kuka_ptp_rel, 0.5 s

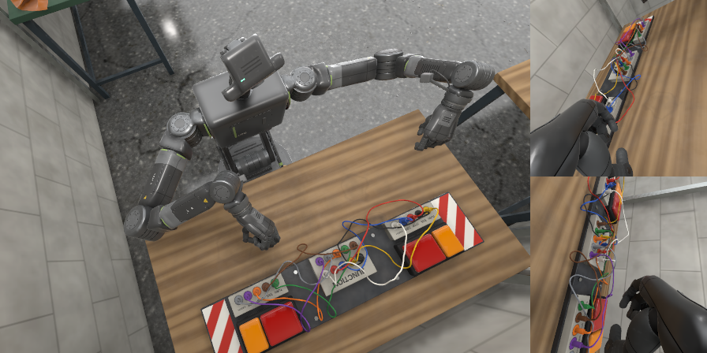R joints 97 42 -60 126 53 -91 5, 512 -142 1032, 58 -39 -72, 58 81 3, 15, tips 17 26 106, 17 68 108, 7 44 74, -10 41 66, -21 39 59. L joints 84 82 -36 87 110 -99 -33, 419 473 1042, 0 0 -100, -70 71 0, 15, tips 17 -25 106, 17 -68 108, 6 -43 75, -10 -40 66, -21 -39 60. Torso joints 181. Base. Camera 555 -112 1781, -30 9 -95, 41 91 -4

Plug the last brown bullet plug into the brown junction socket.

R: PTP_REL {A1 -4.73, A2 21.03, A3 12.41, A4 -3.05, A5 23.56, A6 5.67, A7 -11.42}
L: PTP_REL {A1 -0.03, A2 -0.05, A3 -0.03, A4 -0.17, A5 -0.03, A6 0.00, A7 -0.13}
